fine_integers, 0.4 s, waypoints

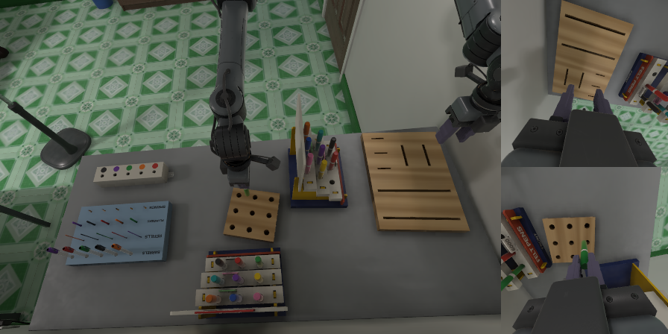R 306 -282 172, -1 0 -100, -100 5 1, 15. L 260 250 253, 0 0 -100, 0 -100 0, 39. Base. Camera 617 -210 838, -47 -7 -88, 3 99 -10
30567,-28230,17203,21573,-22769,-119,1524,25964,24984,25273,31405,-33,-27,3902,0,0,0

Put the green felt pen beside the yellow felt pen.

37696,-17384,25580,21440,-22647,-130,22,25974,24977,25279,31404,-34,-24,3902,-5,-15,-1
